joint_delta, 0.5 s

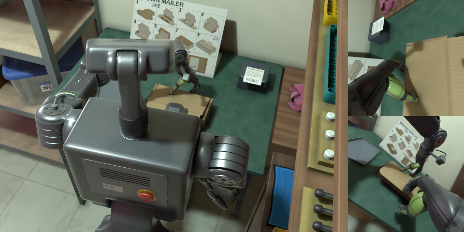R joints 15 7 -59 136 -28 -107 46, 348 -15 937, 25 1 -97, 97 0 25, 37, tips 15 21 125, 24 73 126, 6 73 125, -10 40 66, -21 39 59. L joints 75 9 -81 68 67 -73 -4, 550 -10 903, -6 35 -93, -50 80 33, 83, tips 21 0 126, 25 -98 126, 7 -99 125, -10 -40 66, -21 -40 59. Torso joints 448. Base. Camera -447 -188 1889, 65 14 -75, 23 -97 2

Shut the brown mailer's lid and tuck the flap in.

R523469526503529449466501t500500500i500500499m500500501r500500500l500500500 L515471495457516468470503t495503499i499499499m500500500l500500500 B500500500
